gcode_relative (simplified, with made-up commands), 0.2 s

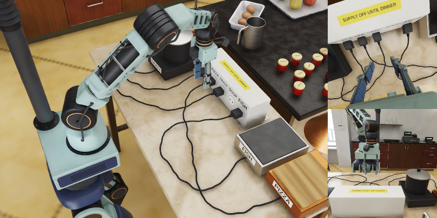R 528 98 169, 2 -2 -100, 0 -100 2, 58. Base. Camera -64 -791 1139, 29 61 -73, 90 -44 -1

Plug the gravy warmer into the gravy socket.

G91 G1 X-8.2 Y0.0 Z5.3
